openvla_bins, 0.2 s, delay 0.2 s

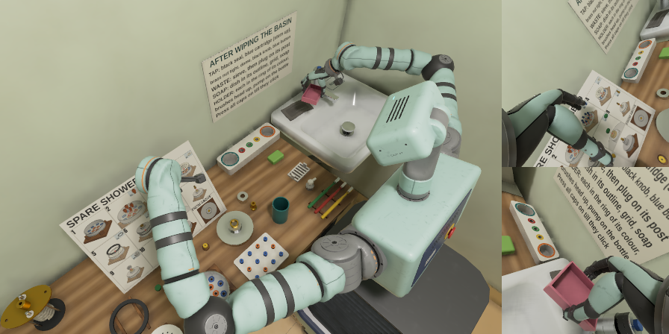R 241 -291 1166, 3 60 80, -89 -35 30, 56, tips 13 3 105, 19 72 105, 6 72 105. L -201 51 790, 4 60 80, 40 73 -56, 81, tips 13 10 103, 18 -89 104, 3 -90 105. Base. Camera 968, -4 -60 -80

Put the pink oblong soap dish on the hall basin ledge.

167 121 140 127 135 139 132 128 128 128 128 128 128 128 128 128 129 128 128 128 128 128 255 128 128 128 128 128 128 128 128 128 128 128 128
